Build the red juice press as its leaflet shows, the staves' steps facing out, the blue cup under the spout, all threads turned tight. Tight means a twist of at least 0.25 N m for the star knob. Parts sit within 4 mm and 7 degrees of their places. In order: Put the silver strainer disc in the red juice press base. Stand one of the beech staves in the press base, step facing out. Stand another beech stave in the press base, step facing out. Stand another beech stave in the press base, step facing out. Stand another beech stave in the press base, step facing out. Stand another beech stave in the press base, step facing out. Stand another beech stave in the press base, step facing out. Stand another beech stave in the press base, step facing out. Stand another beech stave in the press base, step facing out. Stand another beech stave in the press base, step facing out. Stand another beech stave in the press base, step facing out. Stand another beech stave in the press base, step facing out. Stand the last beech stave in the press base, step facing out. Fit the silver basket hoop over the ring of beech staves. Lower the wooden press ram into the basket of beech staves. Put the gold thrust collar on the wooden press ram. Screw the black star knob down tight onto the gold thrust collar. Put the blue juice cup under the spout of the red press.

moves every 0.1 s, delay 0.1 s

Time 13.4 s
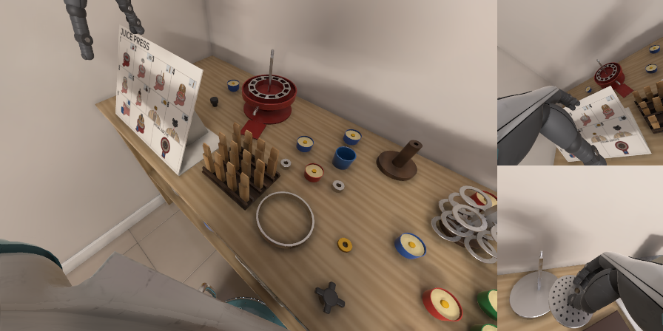C552 R674581261500593537600499502020t515530624i522564625m504566626e625529172 L443531347500600501465501406096t515512623i521394624m504394625e385527295 E521552

R463497553500507501500
R466500556500507501500
R469501558500507500500e514515563
R472501558500507500500
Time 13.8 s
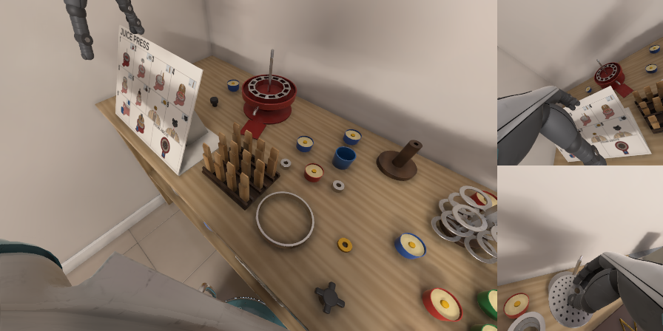C552 R659580283503593537600500491020t515530624i522564625m504566626e632535191 L443531347500600500465501406096t515512623i521394624m504394625e385527295 E521552

R473499558500507500500
R474500553500506500500
R477499546500505500500
R483500534500504500500
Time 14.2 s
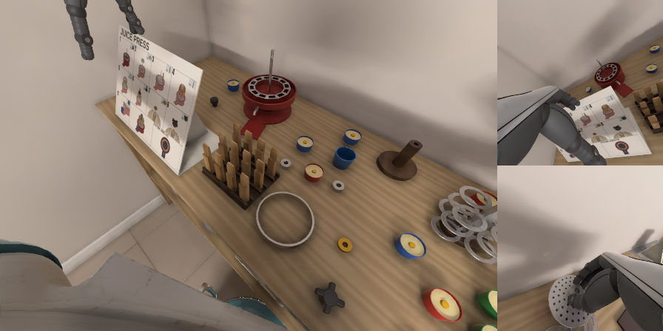C552 R648580306507593537598500481020t515530624i522564625m504566626e633540219 L443532347500600500465501406096t515512623i521394624m504394625e384527294 E521552

R489500522500503500500
R495500512
hold
hold
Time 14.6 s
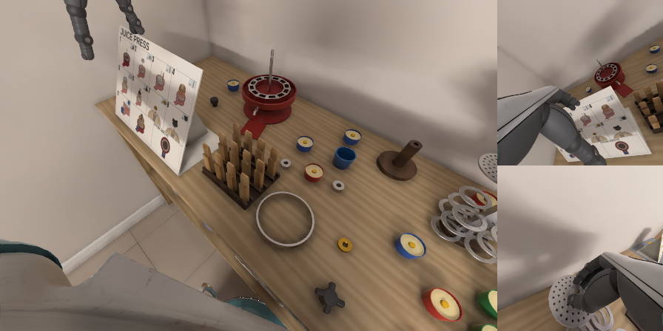C552 R644580315508593536597500478020t515530624i522564625m504566626e630542232 L443532347500600500465501406096t515512623i521394624m504394625e385527295 E521552

hold
R499497500 L500497500
R499490500501500500500e496506500 L500491499e502496503
R500480500e492508500 L500482498e504491504
R500475498t502512496e490504502 L500476498e505486504
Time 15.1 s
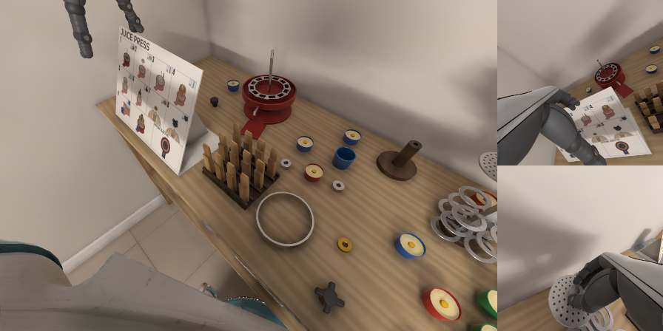C552 R644579315508593536598500478020t515530624i522564625m504566626e629543232 L443531347500600500465501406096t515512623i521394624m504394625e385527295 E521552

R500473499e489502504 L499473499e508485507
R500476500e488501505 L500475501500500500500e508486507
R500479500e487501505 L501478502e507486506
R500483500e485502506 L500482501e506487504
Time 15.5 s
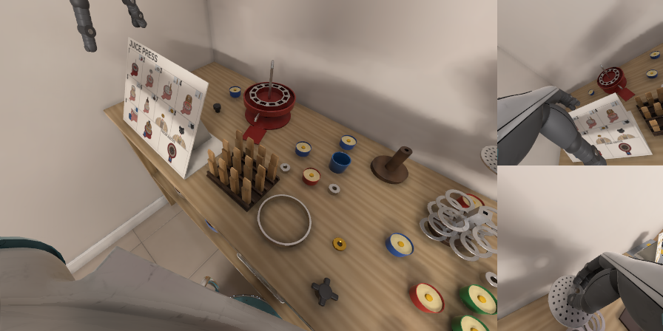C552 R645578319508593537598501478020t516530624i522564625m504566625e626554237 L444530350501600501465501406096t515512623i521394624m504394625e389531301 E521552

R500490500e484506506 L500489501e503491501
Re487510505 L501497501e502497501
R500501501
hold
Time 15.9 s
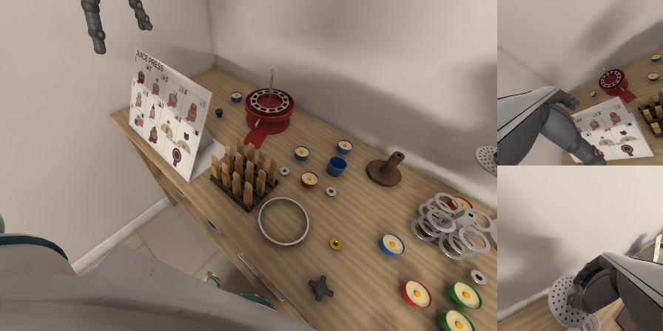C552 R646580321508593537597501478020t516530624i522564625m504566625e621564241 L445532353501600501465501406096t515512623i521394624m504394625e392535305 E521552

L500499500
Rt500512497m500494498
B500501500
B503505507
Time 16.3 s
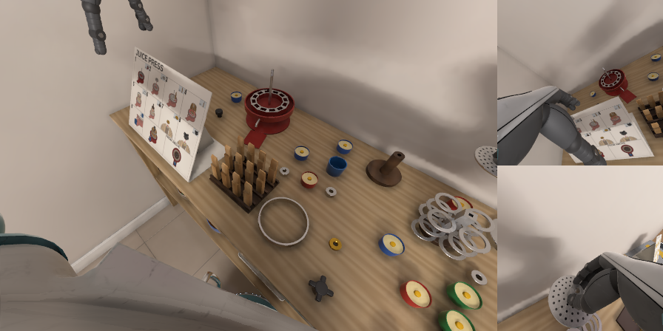C552 R646580321508593537597500478020t516530624i522564625m504566625e620565241 L445532353501600501465501406096t515512623i521394624m504394625e392535305 E521552

R500499500499500500500 B509513521
B515523536
B521533549
B525540559
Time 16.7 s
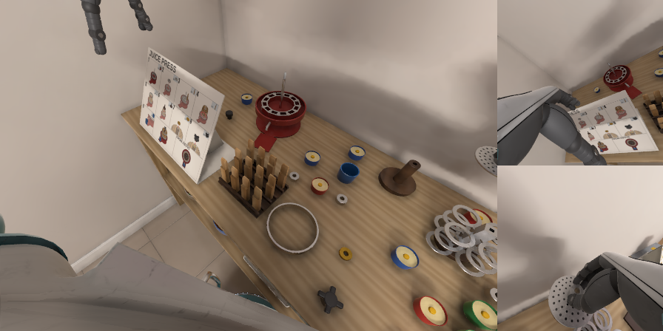C552 R646580321508593537598501478020t516530624i522564625m504565625e619564242 L445532353500600501465501406096t515512623i521394624m504394625e391535305 E521552

B527544566
B527545569
B527544567
B525541561
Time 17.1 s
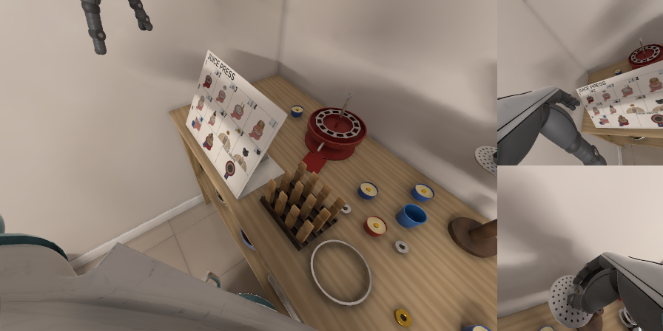C552 R646580321508593536597500478020t516530624i522564625m504565625e620564242 L445532353501600501465501406096t515512623i521394624m504394625e392535304 E521552

B521535552
B516526541
R501499497501500500500 B511516527
B505507511
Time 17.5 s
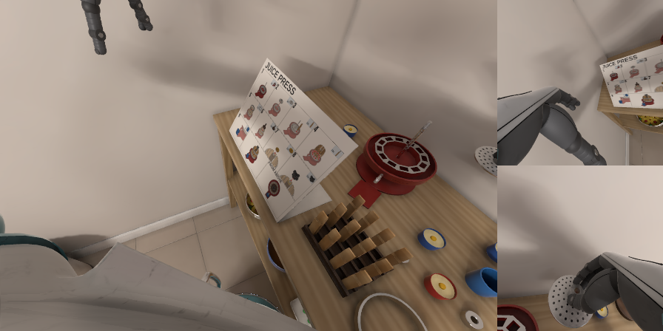C553 R646580321508593536597500478020t516530624i522564625m504565625e621564241 L445532353501600500465501406096t515512623i521394624m504394625e393535304 E521552

hold
hold
Rt499512497i499492498
hold
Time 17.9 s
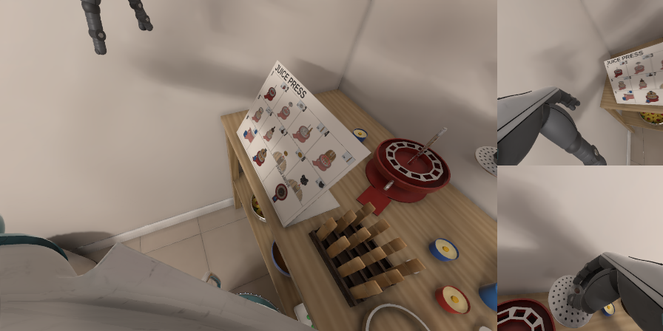C552 R646580321508593537597500478020t516530624i522564625m504565625e620564242 L445532353501600501465501406096t515512623i521394624m504394625e392535305 E521552

hold
hold
hold
E493498
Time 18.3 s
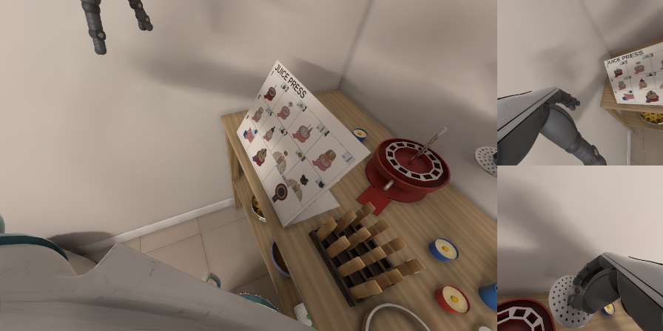C552 R646580321508593537597500478020t515530624i522563625m504565625e620564241 L445532353501600501465501406096t515512623i521394624m504394625e392535305 E521552

E471489
E438477
E407466
E387459
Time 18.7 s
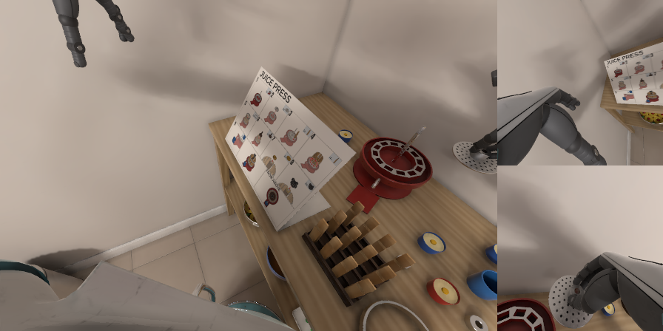C550 R635581335504593537599500488020t515530624i522563625m504565625e618565254 L432533345501600501475501403096t515512623i521394624m504394625e384536291 E514550

E385458
E401464
E434476
hold
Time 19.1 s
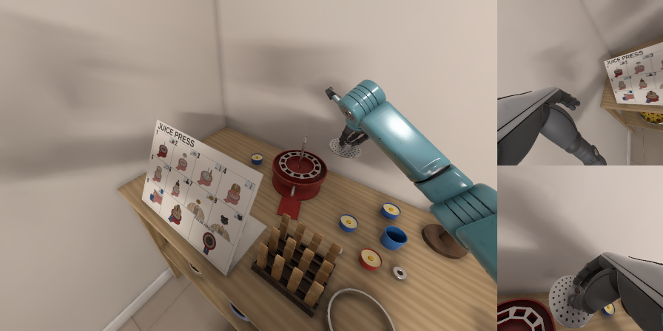C540 R571585382486593535593500536020t515530624i522563625m504565625e594569302 L386536297500600501523501403096t515512623i521394624m504394625e369540227 E487540

hold
hold
hold
hold
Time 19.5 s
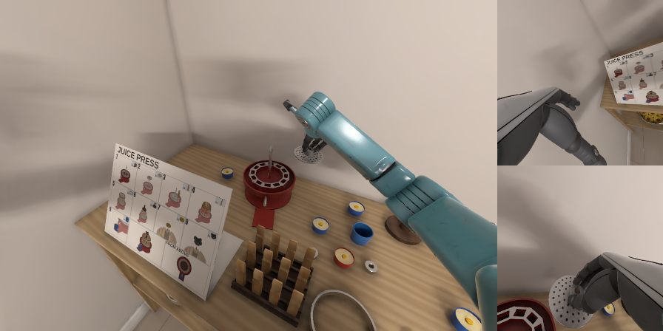C538 R552586389482593533588500547020t515530624i522563625m504565625e584570312 L379537282500600501534501406096t515512623i521394624m504394625e370541211 E480537

hold
R495493501500501500500
R489486502500502500500
R476476503500503500500
R464471505500504500500
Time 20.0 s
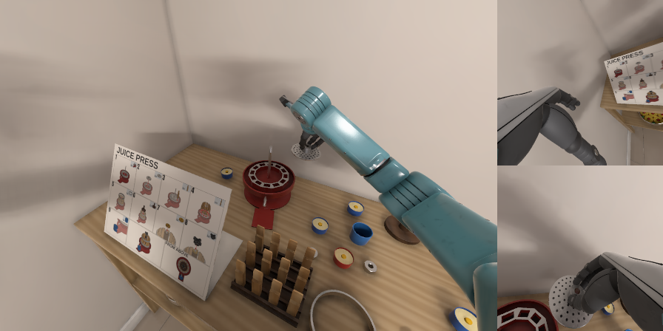C538 R550583389483593533589500545020t515530624i522563625m504565625e582569314 L379537282500600501534501406096t515512623i521394624m504394625e370541211 E480537

R452475508500506500500t502512497i499493498m501494497
R446486509500506500500
R450498508501505499500
R462506506501504499500
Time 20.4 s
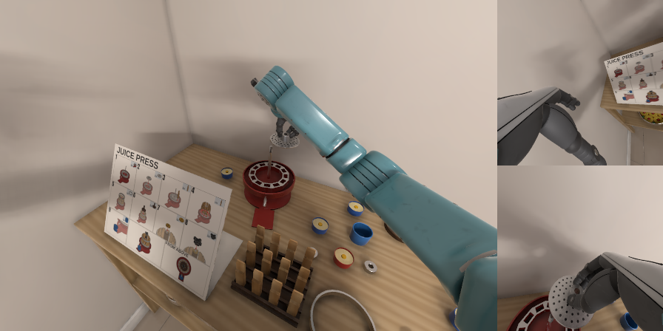C538 R529574393486593534593500538020t516529625i521563625m505565625e562561320 L379538282500600501534501406096t515512623i521394624m504394625e370541211 E480537

R479510503
R492510501
R499508500
hold
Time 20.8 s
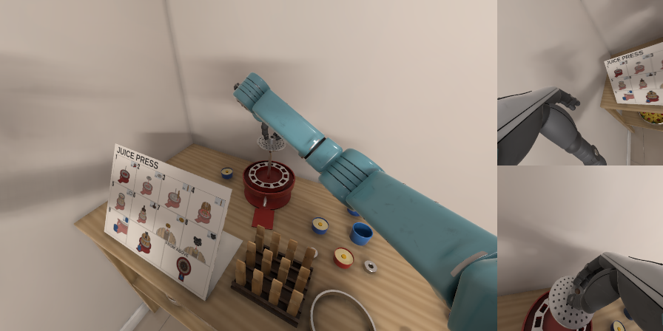C538 R521577394487593535594499535019t516529625i521563625m505564624e551560320 L379538282500600501534501406096t515512623i521394624m504394625e370541211 E480537

Rt499513497
R500500500
hold
hold
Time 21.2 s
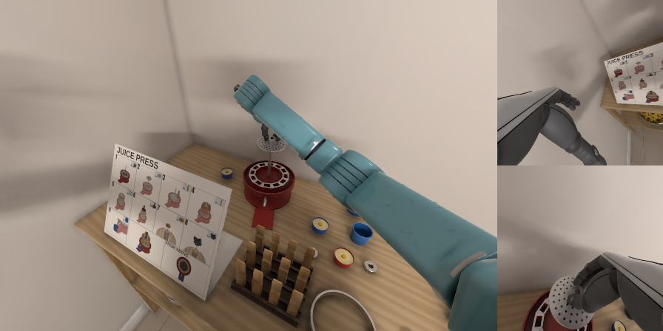C538 R521578394487593535594500535019t515530625i521563625m505565624e551561320 L379537282500600501534501406096t515512623i521394624m504394625e370541211 E480537

hold
R500500500498500499500
R500500501495500497500
R500501501495500496500
R500504501
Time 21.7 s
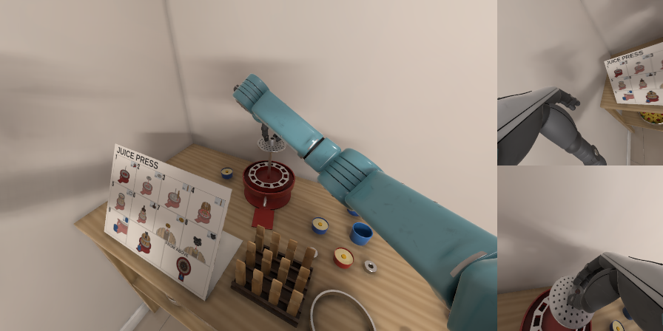C538 R521578394488594533594499535019t515530625i521563625m505565624e550559320 L379537282500600501534501406096t515512623i521394624m504394625e370541211 E480537

R500505500
R500506500
R500506500
R500505500
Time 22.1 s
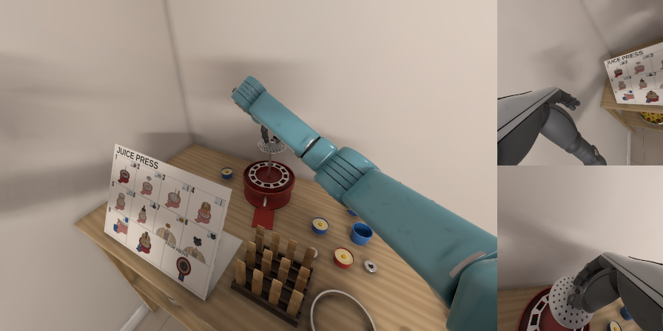C538 R521580394491595530594498535019t515530625i521563625m505565624e549559320 L379537282500600501534501406096t515512623i521394624m504394625e370541211 E480537

hold
hold
hold
hold
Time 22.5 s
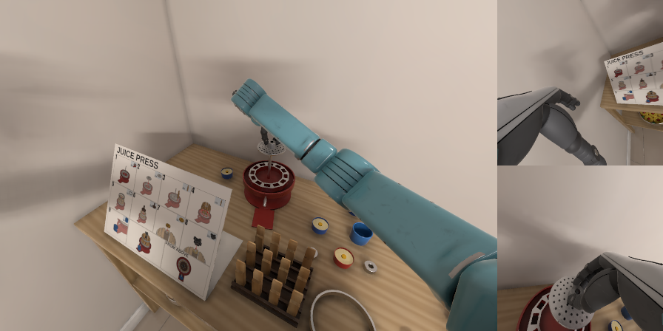C538 R521582394491595530594498535019t515530625i521563625m505565624e549560320 L379538282500600501534501406096t515512623i521394624m504394625e370541211 E480537

hold
R501500500
hold
hold
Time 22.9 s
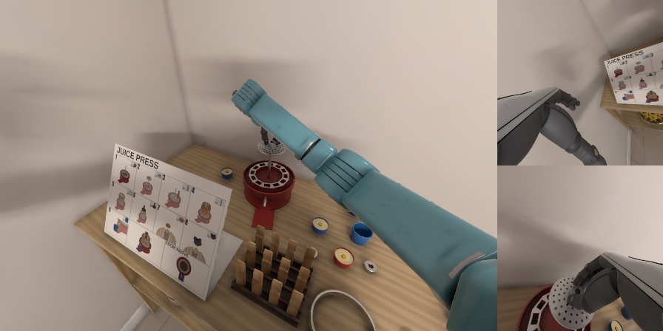C538 R521582394491595530594498535019t515530625i521562625m505565624e549560320 L379538282500600501534501406096t515512623i521394624m504394625e370541211 E480537

R501509500e503502500
R501520500t500513496m500496499
R501534500
R501544500
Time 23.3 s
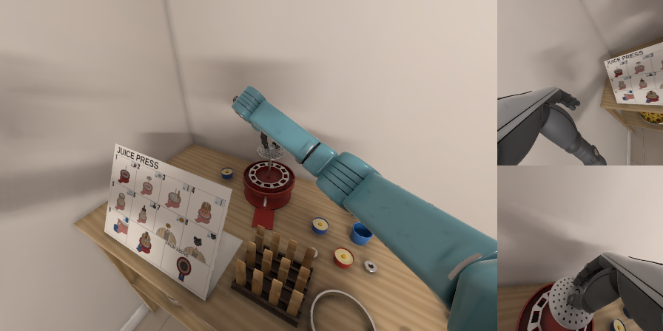C538 R521587395491595530594498535019t515530625i521562625m505565625e550561320 L379538282500600501534501406096t515512623i521394624m504394625e370541211 E480537

R501549500
R502548500
R502542500
R502534500
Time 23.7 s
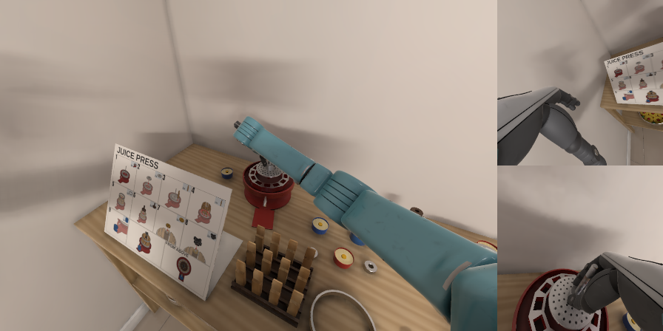C538 R521607394491595530594498535019t515529625i521562625m505564625e549570316 L379538282500600501534501406096t515512623i521394624m504394625e370541211 E480537

R502523499
R501514499
R501507500
hold
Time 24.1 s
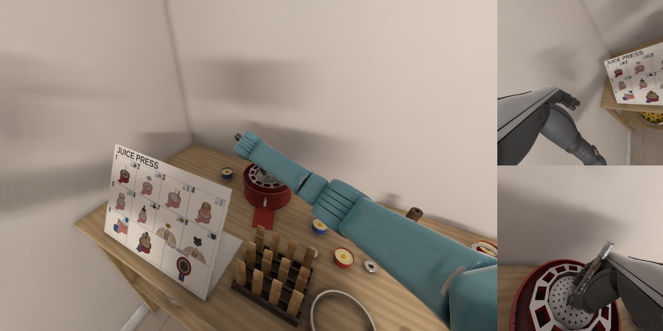C538 R521616394491595530594498535019t516529625i521562625m505564625e548574314 L379538282500600501534501406096t515512623i521394624m504394625e370541211 E480537

hold
Rt500510497i500496499m500497499
Rt500503499i500499499m500499499
Rt500499500i500501500m500501500
Rt500499500m500502500
R501499499t500499500i500502500m500502500
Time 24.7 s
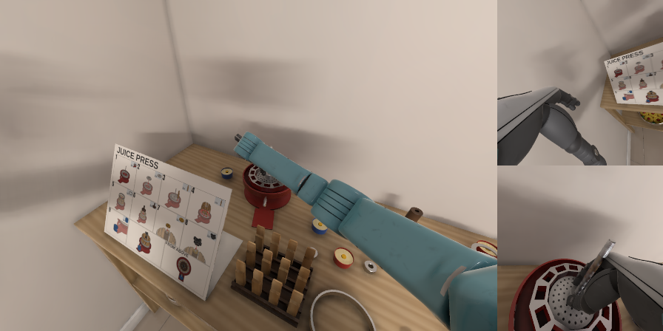C538 R521616394491595530594498535021t516528625i521562625m504565624e548574314 L379538282500600501534501406096t515512623i521394624m504394625e370541211 E480537

R501496498t500499500i500503500m500503500
R501489496499500500500t500495499i500507500m500506500e507496503
R502481492499499500500t499502500i500499501m500499501
R503468481497496499500t499502500m500497501
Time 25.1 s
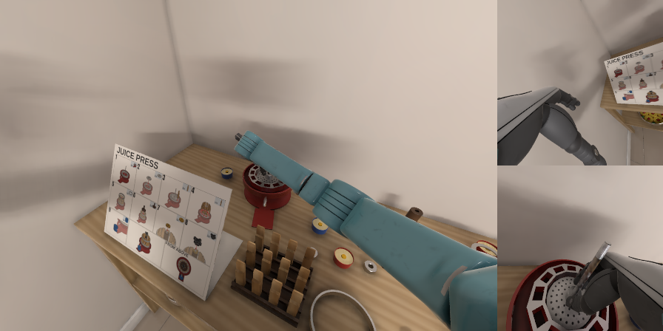C538 R522614393491595530594498535027t516525625i521566625m504568624e550574315 L379538282500600501534501406096t515512623i521394624m504394625e370541211 E480537

R505460470495493498500t499501500i500496500
R504463466494490497500t500503500i500497500m500499500e530490505
R502474467493489497500t500507498i500496498m500499499e537467512
R503481468492490497500t500503500i500500499m500498500e538451515
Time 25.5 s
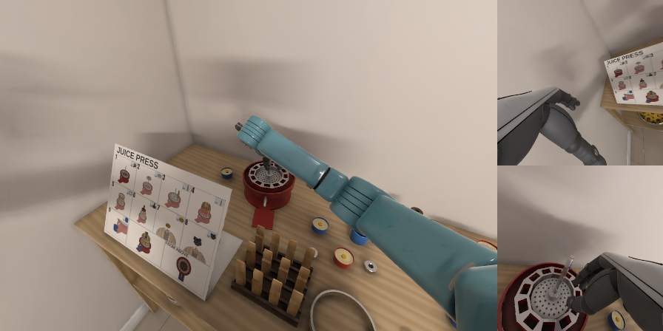C538 R523600383491597524590498544023t515526625i521563626m504566625e560572316 L379537282500600501534501406096t515512623i521394624m504394625e370541211 E480537

R506484462491489496500t500503499i500499499e536448511
R506486449489485494500t500505499i500497500m500497500e533450505
R507490438488483492500t500500501i500501501m500499500e529455500
R507498433488482491500t500502499i500501500m500499499e521463498
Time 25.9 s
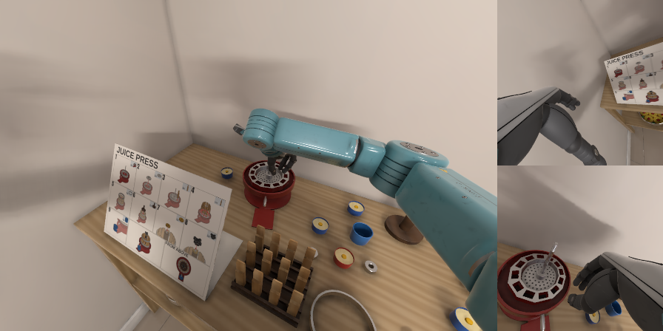C538 R525592365494599512580497560016t515532624i521561625m505564625e575552320 L379537282500600501534501406096t515512623i521394624m504394625e370541211 E480537

R506508434488482491500t500497501i500503501m500501500e512471498
R505518436488482490500e502475500
R504524442490483490500e492476502
R503526450492485491500e483481503
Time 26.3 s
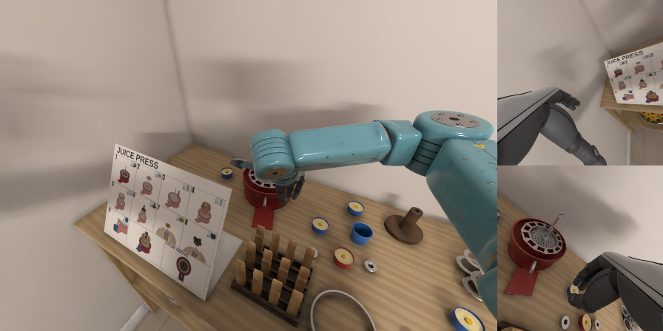C538 R528595337507600497561498579017t515531624i521563626m505563625e581539320 L379537282500600501534501406096t515512623i521394624m504394625e370541211 E480537

R503523463494489493500e483483504
R502519479496494496500e485487503
R501513492e489493501
hold
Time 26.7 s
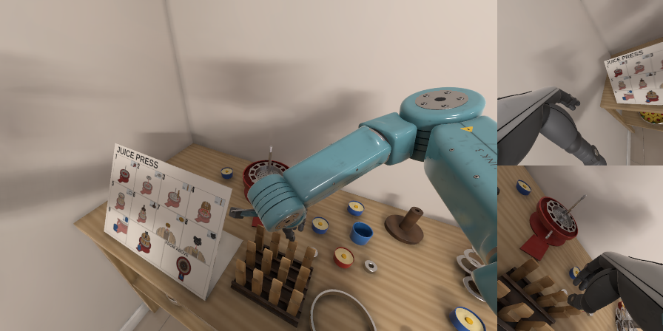C537 R530603322518598491547499588018t515530624i521563626m505564625e575532321 L379537282500600501534501406096t515512623i521394624m504394625e370541212 E480537

R500502499499500500500
hold
hold
hold
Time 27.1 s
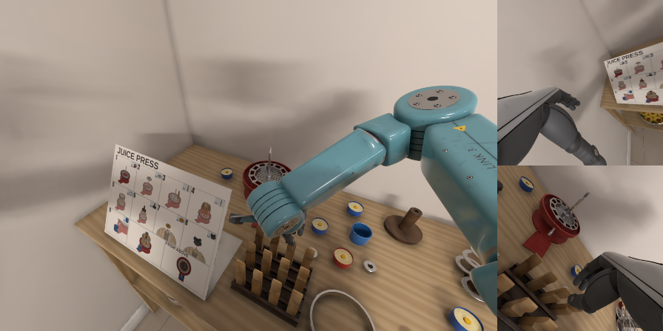C538 R530607320519598490547500588018t515530624i521563626m505564625e573532321 L379538282500600501534501406096t515512623i521394624m504394625e370541211 E480537

hold
R500510500
R500520501t500504500i500496500m500498500
R499522501t500506500i500494500m500495500
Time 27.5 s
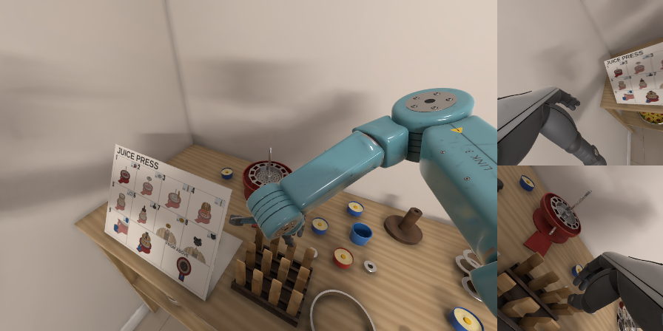C538 R530610321519598490547500588018t515530624i521563626m505564625e573533322 L379538282500600501534501406096t515512623i521394624m504394625e370541211 E480537

R499518501i500493500
R500511500t500505500i500493500m500495500
Rt500505500i500493500m500495500
Rt500500499i500498499m500495500
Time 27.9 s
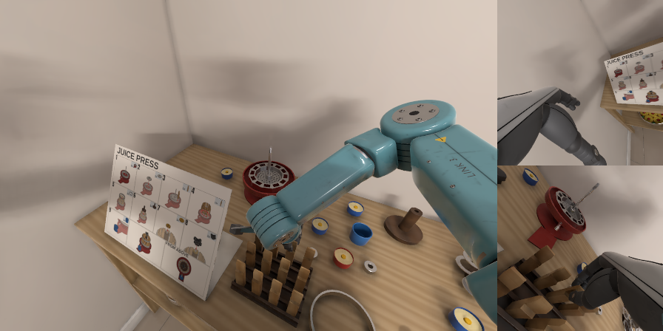C538 R530616321519598490547500588006t515536625i521556626m505558625e571538322 L379538282500600501534501406096t515512623i521394624m504394625e370541211 E480537

Rm500495500
Rt500506498i499494498m500500499
Rt501512497i499492498m500501499
Rt501515496i499490497m500500498
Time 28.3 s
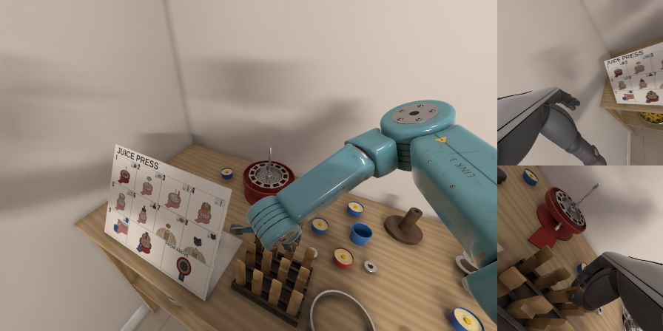C538 R530616321519598490547500588005t515535624i521555626m504556625e572538322 L379538282500600501534501406096t515512623i521394624m504394625e370541211 E480537

R500495500m500498499
R500488500t501512497m500497499
R500475504500497500500
R501460510500491500500e516470494
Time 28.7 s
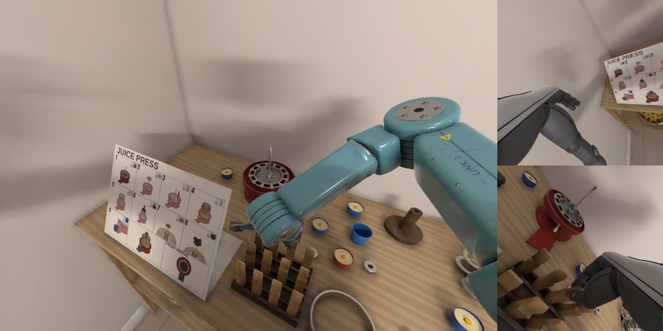C538 R530612321518598490546500589004t514537625i521554626m504557625e572536322 L379538282500600501534501406096t515512623i521394624m504394625e370541211 E480537

R502454521500481500500
R503457534500469500500
R504465545500461500500
R505473549500457500500e550495474
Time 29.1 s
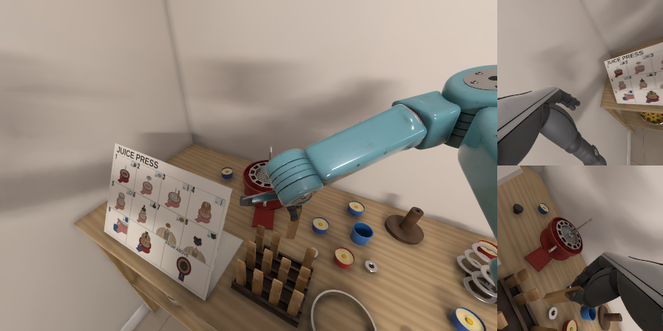C538 R531593332520598497514500599004t514537625i521554626m504557625e584524317 L379537282500600501534501406096t515512623i521394624m504394625e370540211 E480537

R505482552500456500500e546502474
R505490555500456500500e534506479
R506496554501459500500
R506498550501463500500
